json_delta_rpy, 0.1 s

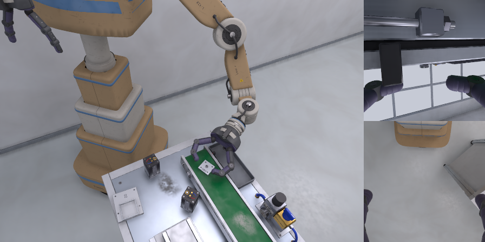R 283 24 1116, 0 0 -100, 0 100 0, 126, tips 0 -74 146, 0 74 147. L 378 548 880, 89 -39 -24, 40 92 1, 48, tips 0 33 130, 0 -32 131. Camera 720 560 1461, -64 -16 -75, -28 96 4

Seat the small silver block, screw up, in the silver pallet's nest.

{"right": {"position": {"x": 0.1, "y": 0.3, "z": 0.0}}, "left": {"position": {"x": 0.5, "y": 0.2, "z": 0.7}, "rotation": {"roll": 1.3, "pitch": 3.0, "yaw": 0.1}}}
